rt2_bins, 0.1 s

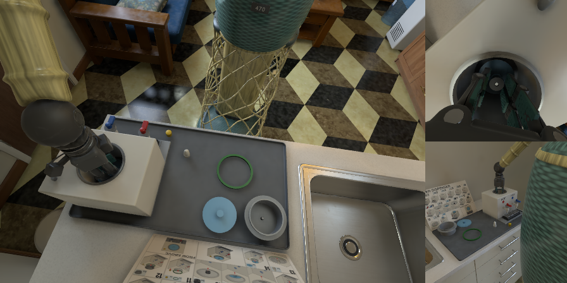R 792 -303 161, 0 0 -100, -71 -70 1, 31. Base. Camera 919 -3 708, -46 -6 -88, -24 97 6

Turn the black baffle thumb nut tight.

0 128 128 128 129 128 170 184 128 128 128
